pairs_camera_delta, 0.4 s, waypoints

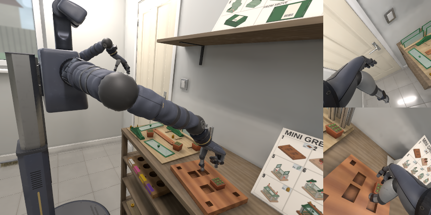R 200 247 682, -5 98 19, 92 -3 40, 37, tips 15 11 124, 15 82 125, 6 44 74, -10 40 66, -22 40 59. L -304 -267 1243, -8 96 26, -79 10 -60, 96, tips 15 12 123, 21 -106 124, 4 -106 125, -13 -107 122, -28 -104 102. Base. Camera 484, 8 -96 -26

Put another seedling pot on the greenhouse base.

R: position x=-85 y=-44 z=+119 rotation rx=+1.0 ry=+3.9 rz=+1.8 grip=+1 thumb thumb_x=+0 thumb_y=+0 thumb_z=+0 index index_x=+0 index_y=+0 index_z=+0 middle middle_x=+0 middle_y=+0 middle_z=-1 ring ring_x=+0 ring_y=+0 ring_z=+0 little little_x=+0 little_y=-1 little_z=+1 | L: position x=+0 y=+0 z=+1 | base forward=+0 left=+0 turn_left=+0.0
